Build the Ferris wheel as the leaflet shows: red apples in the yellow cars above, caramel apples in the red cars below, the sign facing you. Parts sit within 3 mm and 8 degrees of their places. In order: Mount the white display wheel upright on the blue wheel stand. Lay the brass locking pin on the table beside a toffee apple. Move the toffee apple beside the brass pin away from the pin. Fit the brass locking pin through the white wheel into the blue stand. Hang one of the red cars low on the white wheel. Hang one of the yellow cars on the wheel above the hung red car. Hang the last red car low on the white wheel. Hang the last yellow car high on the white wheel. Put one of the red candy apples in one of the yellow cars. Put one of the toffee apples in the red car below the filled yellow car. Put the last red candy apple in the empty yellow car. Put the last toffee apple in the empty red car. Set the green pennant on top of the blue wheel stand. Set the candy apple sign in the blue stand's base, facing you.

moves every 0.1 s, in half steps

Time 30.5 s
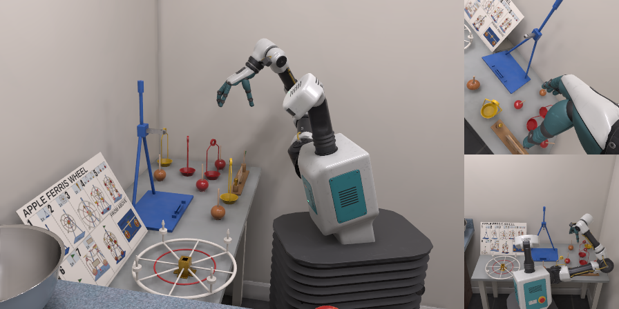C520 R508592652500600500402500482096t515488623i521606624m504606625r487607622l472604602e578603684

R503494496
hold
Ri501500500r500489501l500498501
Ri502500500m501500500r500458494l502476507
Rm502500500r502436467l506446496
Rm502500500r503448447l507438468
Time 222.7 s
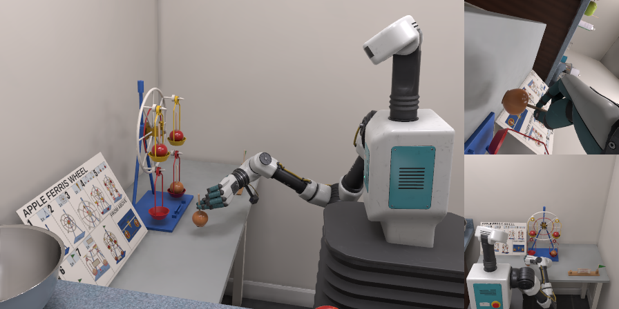C520 R481655567406534492509499400000t515537624i517554626m507544567r490541559l479540553e598657585

R411452539500544500500
R420470533500534500500
R441484521500522500500
R467494510t502505498r500501500
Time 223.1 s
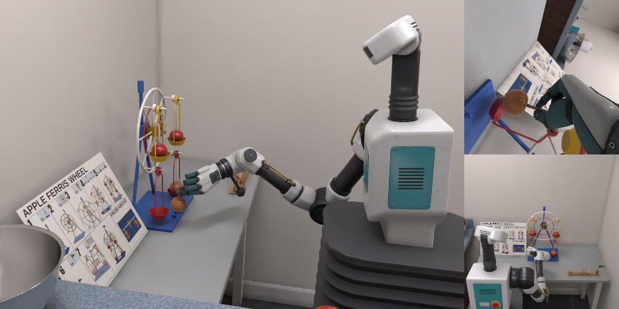C520 R464648575407535514485499401000t515537624i517554626m507544567r490541559l479540553e583657575

hold
hold
R502496498
hold
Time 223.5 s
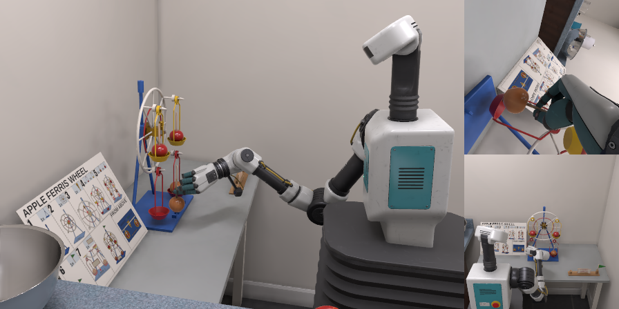C520 R463648576407534515484499401000t516537624i517554626m507544567r490542559l479540553e582657574

hold
hold
R500496498
R498496500
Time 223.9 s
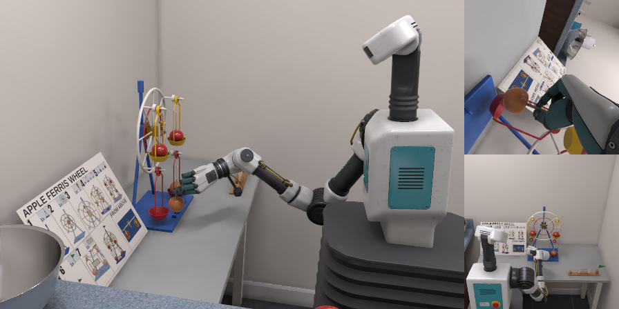C520 R463648576407534515484499401000t516537624i517554626m507544567r490542559l479540553e582656574

R492496500
R485498501
R475500501
R469500504498502500500
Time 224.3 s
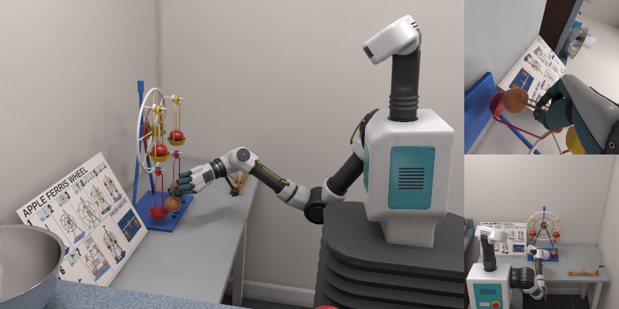C520 R459649577407534515484499401000t516537624i517554626m507544567r490542559l479540553e579655574

R464498507t499505499
R464500507498500502500
R466506506
R473514503
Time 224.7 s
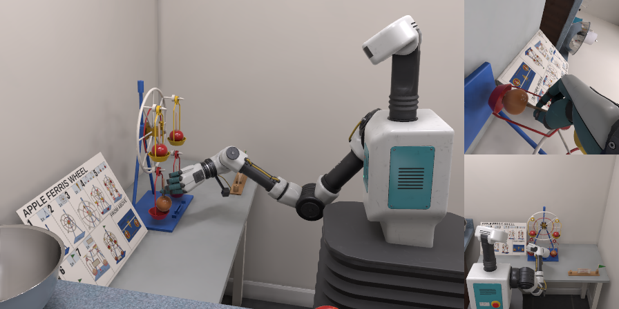C520 R452650579407534515483497401000t515537624i517554626m507544567r490542559l479540553e572652573

R482514500
R490514500
R496508499
R498502500
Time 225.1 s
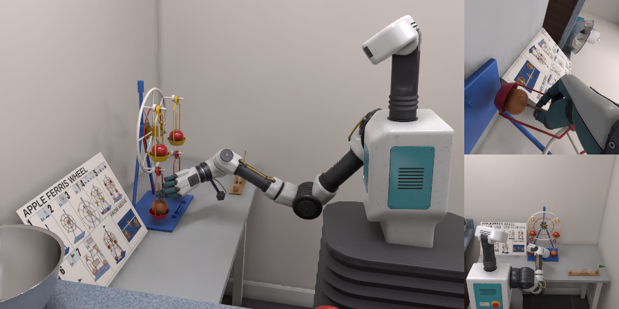C520 R448653579407534515483497401000t515537624i517554626m507544567r490542559l479540553e570651573

hold
hold
hold
hold
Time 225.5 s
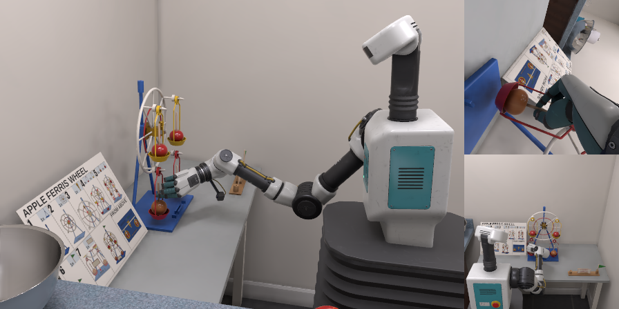C520 R448654579407534515483497401000t515537624i517554626m507544567r490542559l479540553e570651573

R503498496498500500500
R503498496496500501500
R503500496496500501500
hold
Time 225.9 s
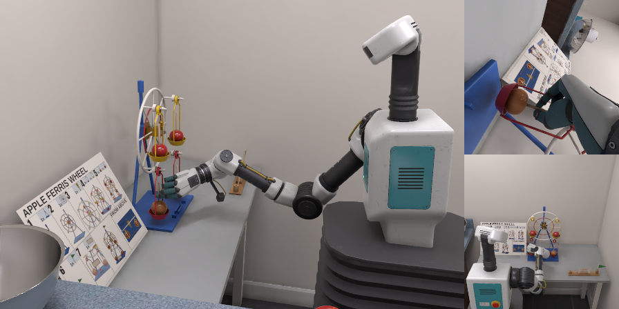C520 R448654579407534514483495402000t515537624i517554626m507544567r490542559l479540553e570651573

R501498496
R501498496
R501500496
R502502498
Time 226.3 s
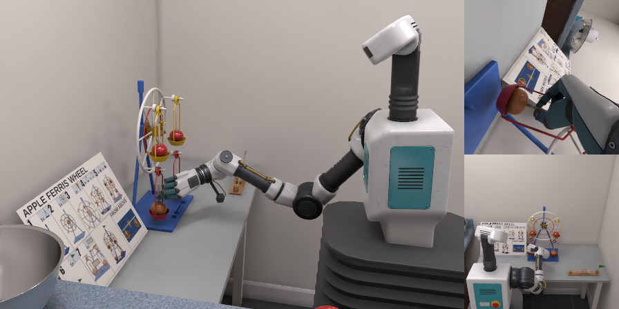C520 R448655579407534514483495402000t515537624i517554626m507544567r490542559l479540553e570651573

hold
R502500502
R502500502
R502500502t501505498
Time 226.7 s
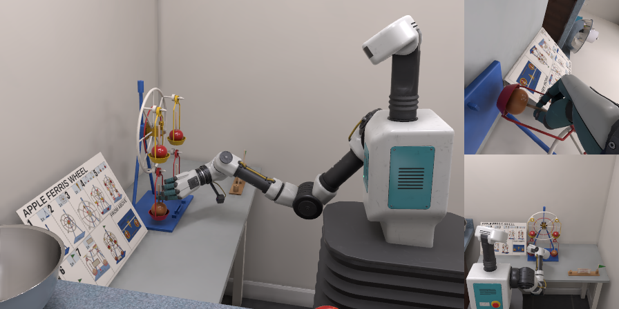C520 R448656579407534514483495402000t515537624i517554626m507544567r490542559l479540553e570651573

R502500500
R500500500
R500500500
hold
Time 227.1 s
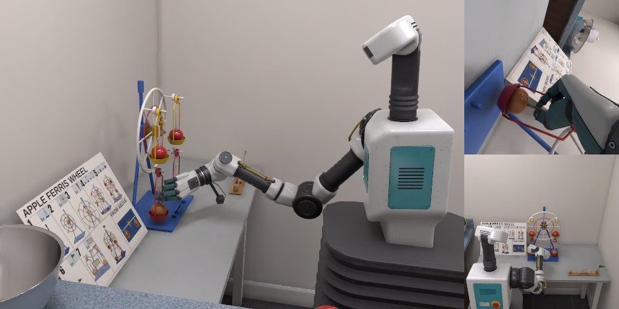C520 R448656580407534514483495402000t516537624i517554626m507544567r490542559l479540553e570651574

hold
hold
Rt501504499i500496498
Rt500501500i500499500
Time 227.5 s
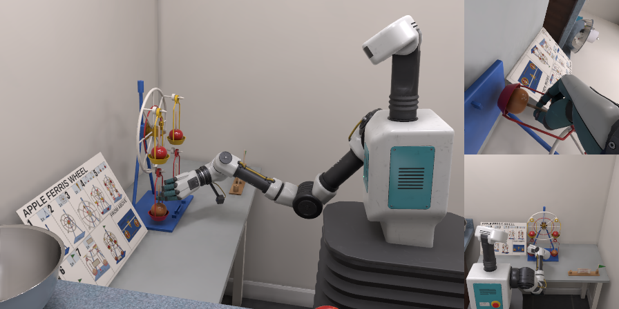C520 R448656580407534514483495402000t516537624i516554625m507544567r490542559l479540553e570651574

Rt500499500i500501500
Rt500497500i500503500
Rt500495500i500505500
Rt500493500i499509500m500499503r500499503l500500502
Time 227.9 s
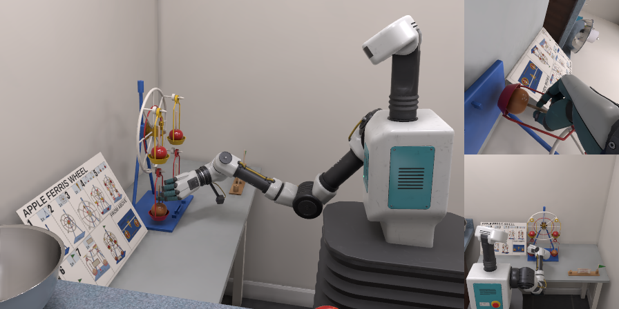C520 R448657580407534514483495402001t515535624i516557625m507544567r490542559l479540553e570651574

Rt500496500i499507500m500499505r500498503l500500503
Ri499504500r500498504l500499503
Rm500499503r500499503l500500503
Rt500500501m499500502l500500502
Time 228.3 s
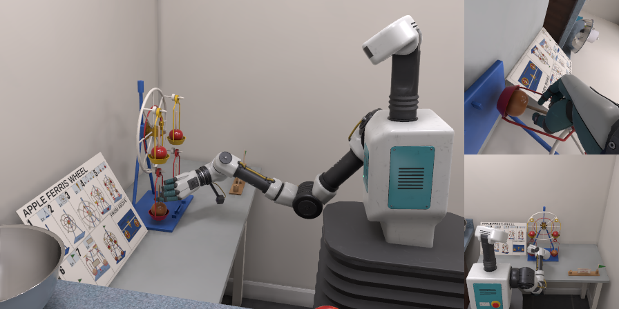C520 R448657580407534514483495402008t515530624i515564626m507543572r490540564l478540557e570651574

Rm499500502r500500502l500500502
R502496498
Rr500500502
R509494498l501499501
R536484493
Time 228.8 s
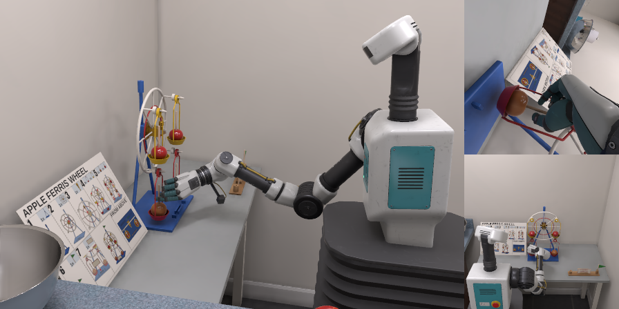C520 R449656580407534514483495402008t515530625i515564626m506543573r490540566l479539559e571651574

R567472489
R582468486
R572470486
R545480491
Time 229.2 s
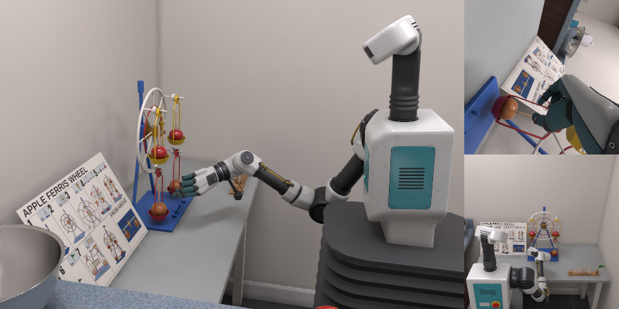C520 R464651578407534514483495402008t515530625i515564626m506543573r490540566l479539559e584656576

hold
hold
hold
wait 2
Rt500499500i500502500m500500501
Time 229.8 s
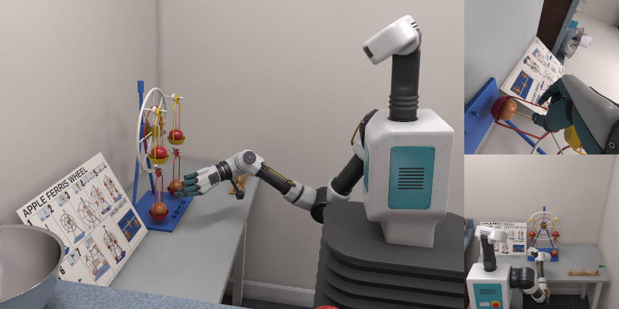C520 R465650577407534514483495402008t515530625i515564626m506543573r490540566l479539559e586657577

Rt499490502i500512502m500501510
Rt499475502i502526502m499514535
Rt500464499i505534499m498537547
Rt501467496i507529497m499558539
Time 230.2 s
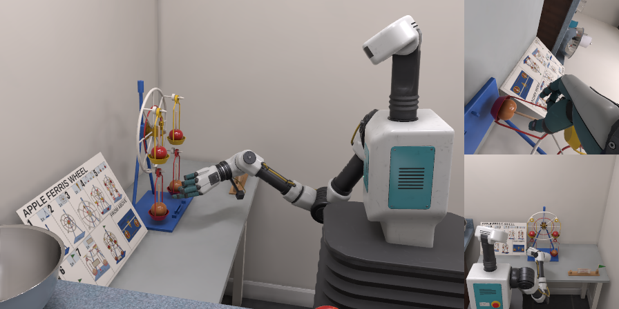C520 R465650578407534514483495402048t514508627i517588628m505555608r490540566l479539559e586657577

Ri507518497m501544518
Rm502527502
Rm502512499
Ri500501500
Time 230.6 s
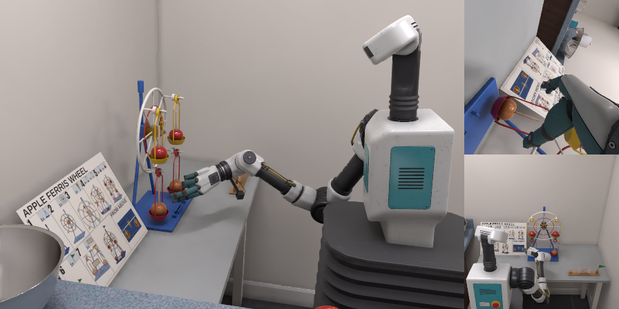C520 R465650578407534514483495402096t515488623i524605625m506602625r490540566l479539559e586657577

hold
hold
hold
hold
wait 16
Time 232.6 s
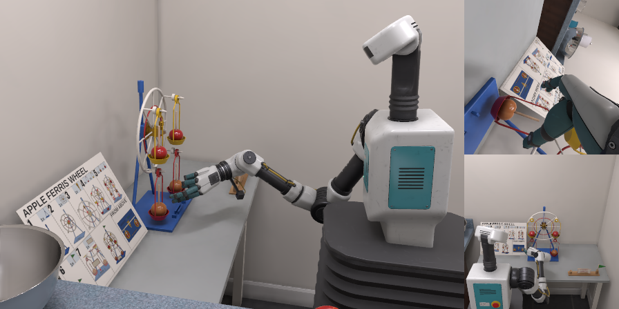C520 R465650578407534514483495402096t515488623i524606624m506606625r490540566l479539559e586657577

R514496523498508498500t500518502i500485501m500488500
R526494552495516495500
R541494582493520493500t500516501i500487500m500488500
R549494600491522492500t500511500i500489500m500488500
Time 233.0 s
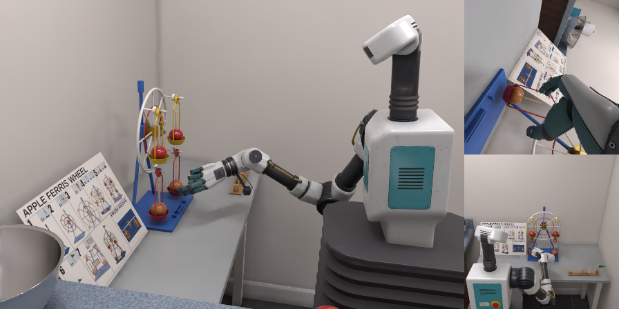C520 R471650591411539523472492404071t516506625i524590625m506593625r490540566l479539559e592655585

R554494609491526492500t499512500i500488500m500488500
R553494611492530490500t499515500i500488500m500488500
R551492610492534490500i500488500m500488500
R551492612492536490500t500509500i500488500m500488500
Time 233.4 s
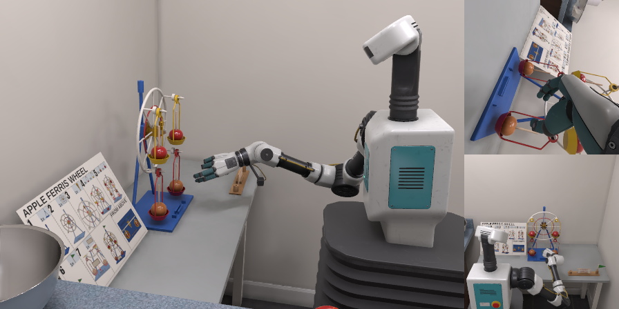C520 R482650615420547538451488413041t515521625i524575625m506577625r490540566l479539559e607645604

R551494612492538490500t500509500i500489500m500488500
R549494612492540488500t500503500i500494500m500490500
R549496612492544488500t500504500i500496500m500495500
R547496609492546488500t501502499m500499500
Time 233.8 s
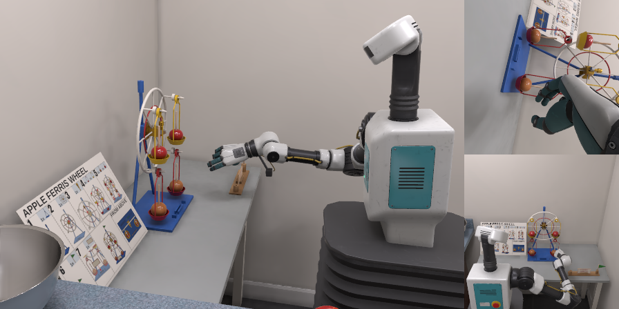C520 R493650639438556556428488432025t515526625i524566626m506566625r490540566l479539559e617631616

R549496612492550488500t501507498i500496499m500499499r500501498l500501498
R549496614492552488500t500501500i500500499m500499500r500501500l500500501
R547496613492552490500i500501500l500500501
R546498615492554490500
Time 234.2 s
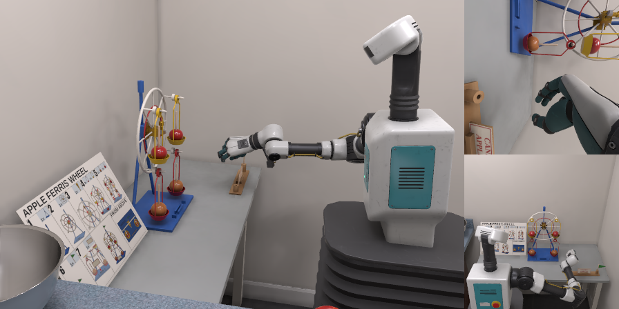C520 R504650664466564569408491462022t515528624i524565625m506566625r491540566l479539560e620621622

R546498615492554490500
R547500613492552490500
R547502611494550491500
R544504607494548491500
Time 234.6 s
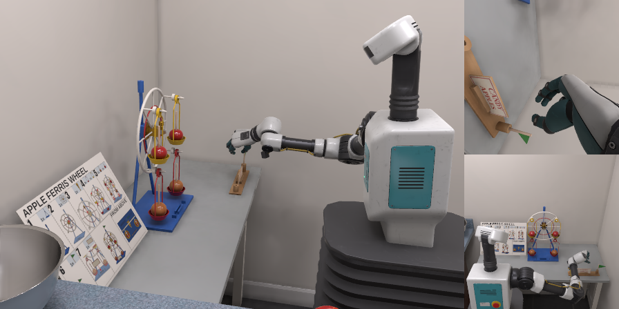C520 R515651689497569572400497498023t515528625i524566625m506566625r491541566l479539560e614623622

R534506584495538493500
R523506558495528495500
R513506527496516497500
hold
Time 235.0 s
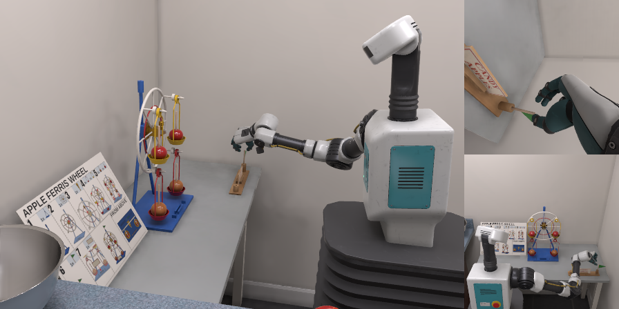C520 R519652700511571569401500516023t515528625i524566625m506566625r491541566l479539560e604626620

hold
hold
hold
hold
R505508515502500500500
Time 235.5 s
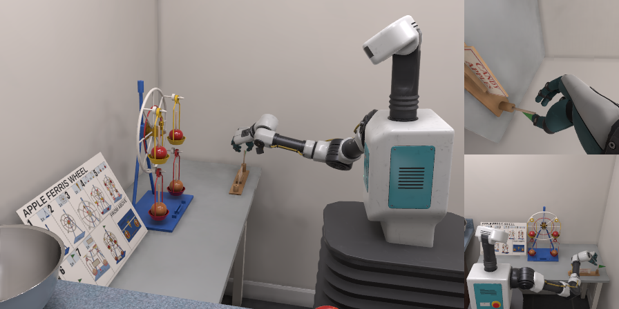C520 R519652700511571569401500516023t515528625i524566625m506566625r491541566l479539560e604626619

R510522533
R511528539
R507526534
R507524528
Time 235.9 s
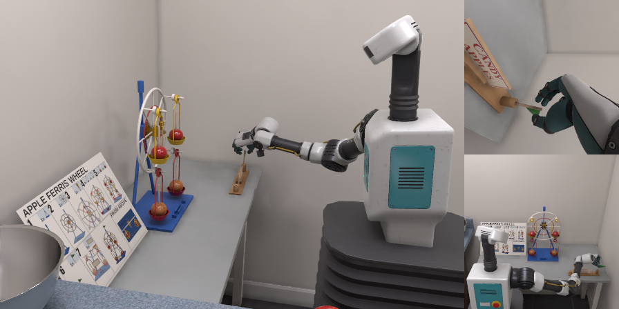C520 R521658707511571570401500516023t515528625i524566625m506566625r491541566l479539560e599628618

R506520522
R506510511
hold
hold
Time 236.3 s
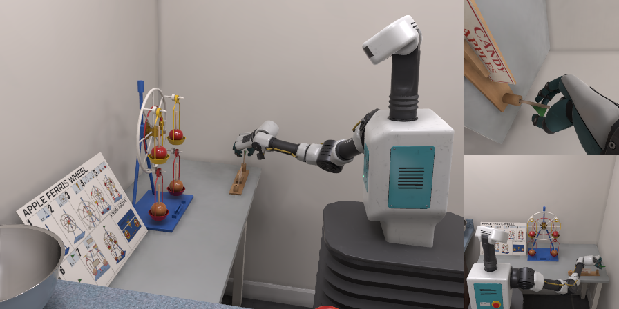C520 R521662711511571570401500516023t515528625i524566625m506566625r491541566l479539560e596628617

hold
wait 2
Rt500506500i500495500m500495500
R502494498
Rt500506500i500495500m500495500
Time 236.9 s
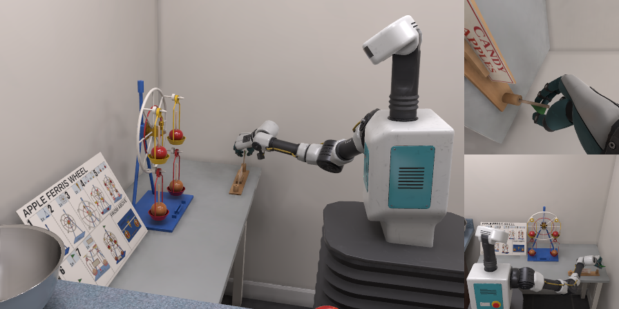C520 R521662711511571570401500516014t515533625i524561625m506561625r491541566l479539560e596628617

Rt500505500i500495500m500495500
Rt500505500i500495500m500495500
Rt500505500i500495500m500495500
Rt500505500i500494500m500495500
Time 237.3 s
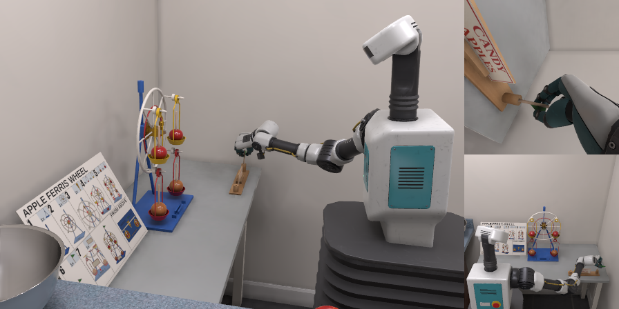C520 R521662711511571570401500516003t515538625i524556626m506556625r491541566l479539560e596628617

Rt500505500i500495500m500495500
Rt500503499i500499499m500499499
Rt501509497i499497498m500498498r500500498l500500498
Rt501514494i498495497m499495496r500500497
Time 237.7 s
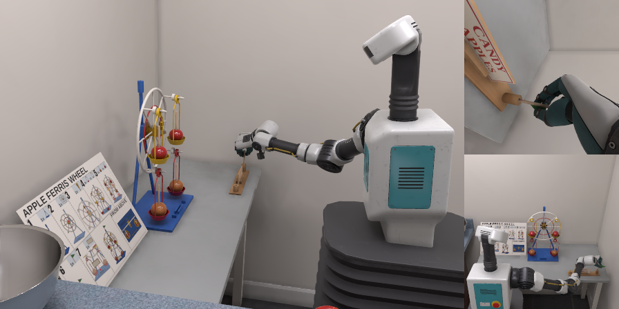C520 R521662711511571570401500516000t515540625i524555625m507555625r491541565l479539559e596628617

Rt501514494i498493497l501500497
Ri498492497m499493497r499500497
Rr499500497l501501497
hold
Rt502514495r500500497l500500498
R501492496l500500498
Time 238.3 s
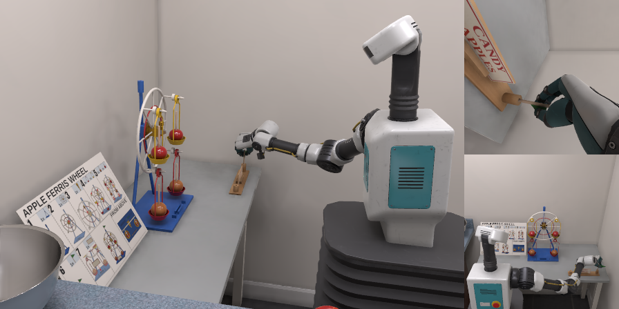C520 R521662711511571570401500516000t515540624i523554625m506554625r490540561l479540555e596628617

R501474496r500501497l500500498
R503454496
R503442496r500501498l500501498
R503438495
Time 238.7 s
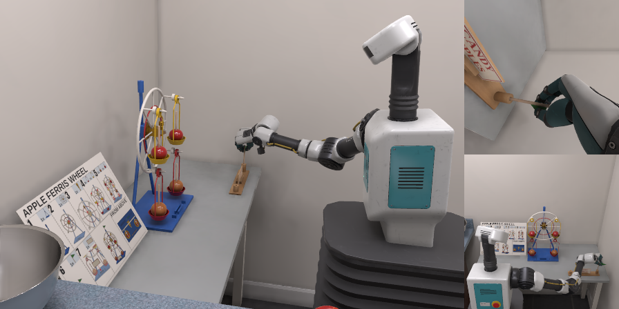C520 R521655711511571570401500516000t515541624i523554625m506554625r490541558l479540553e598625619

R502420492500502500500
R500402488500506500500r500501499l500501499
R497384483500506500500
R498372481500506500500
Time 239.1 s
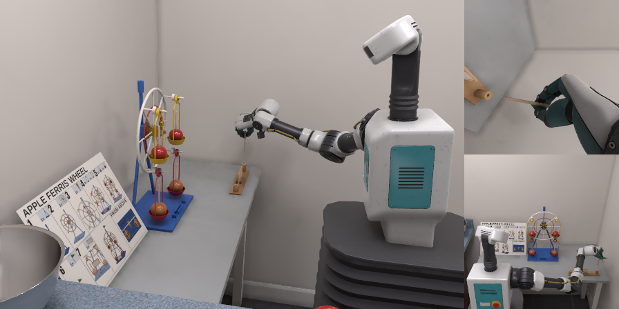C520 R521636709513571570402500519000t515541624i523554625m506554625r490542557l478541551e598619623

R500366482500506500500
R500366482500508500500
R499368484500508500500
R498368481500508500500
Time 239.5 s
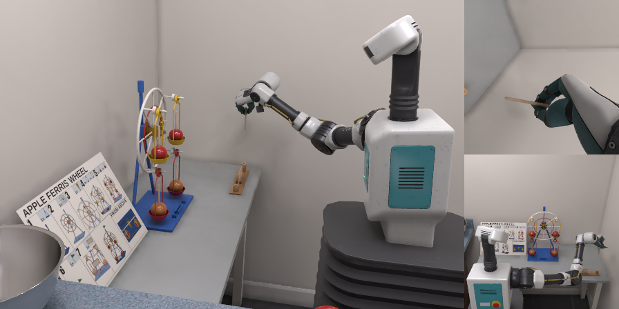C520 R521609706517571569403500524000t515541624i523554625m506554625r490542556l478542551e589612624

R500368482500510500500
R500368482500510498500
R502368482502510498500
R502368482502512500500
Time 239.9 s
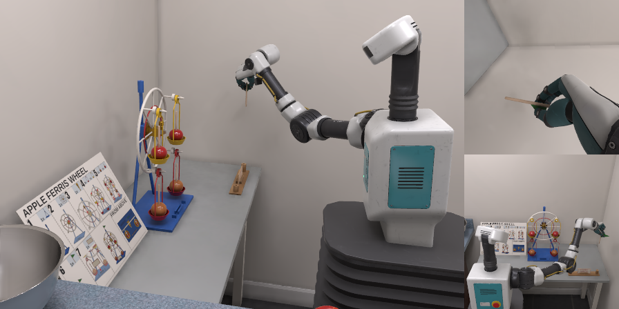C520 R520583702522571567405500530000t515541624i523554625m506554625r490542556l478542551e569599619

R504368478502516500500
R505376476500516500500
R505400476500514500500
R506426481502512500500
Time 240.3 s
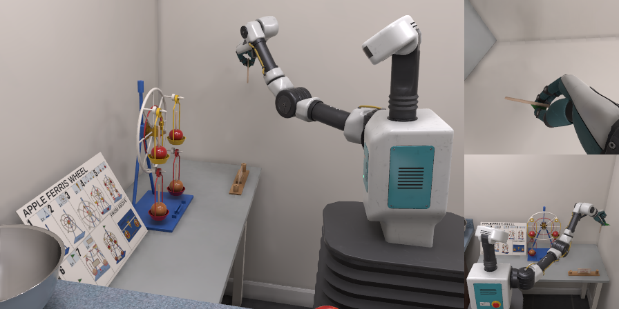C520 R521558698528571564408500540000t515541624i523554625m506554625r490542556l478542551e556577611

R504462489
R503484495
hold
hold
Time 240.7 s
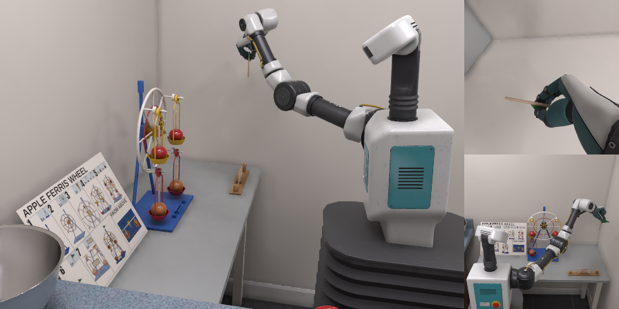C520 R521554697530570564410500543000t515541624i523554625m506554625r490542556l478542551e554573609

B500500501
B502500508
B505500520
B509500535
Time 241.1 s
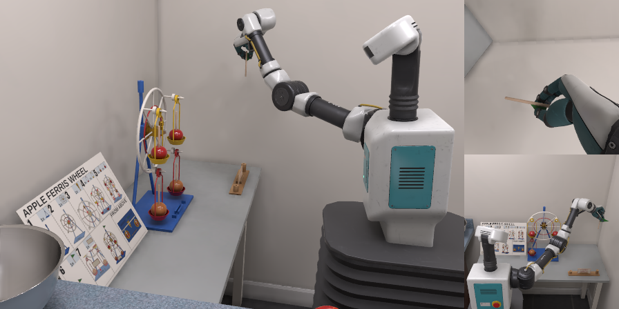C520 R516554695528570565409500541000t515541624i523554625m506554625r490542556l478542551e551573608

B512501549
Rt501513495r499501499 B515501560
R501496496 B517502568
B518502574
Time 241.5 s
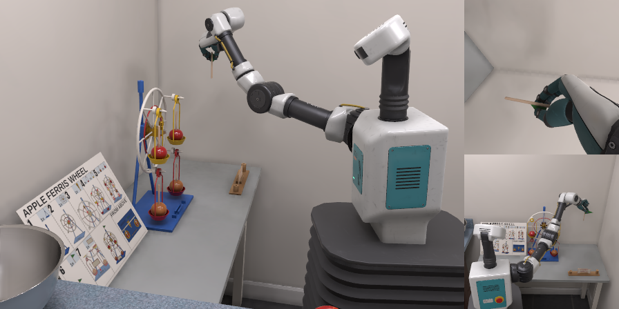C520 R479554677518570569403500525000t515541624i523554625m506554625r490543556l478542551e528573596

B518502576
B518501574
B517501569
B514501560
